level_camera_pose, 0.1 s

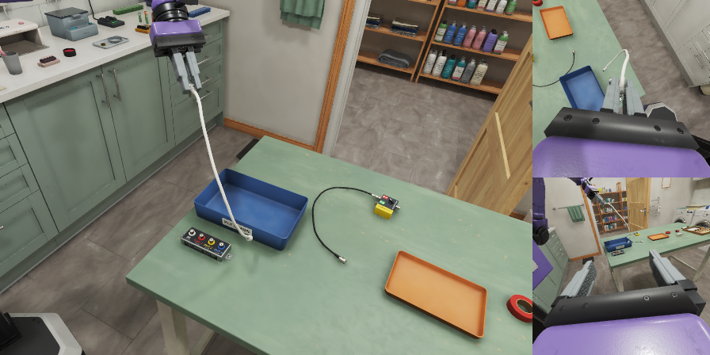R -511 385 75, 69 7 72, 72 -8 -69, 94. L -126 301 651, 33 74 -59, -87 0 -49, 12. Camera 720, 5 62 78, 100 -8 0
R372596269569507572572492431094 L469575413533574441413500451012

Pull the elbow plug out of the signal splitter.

L465574425543573447423500436000
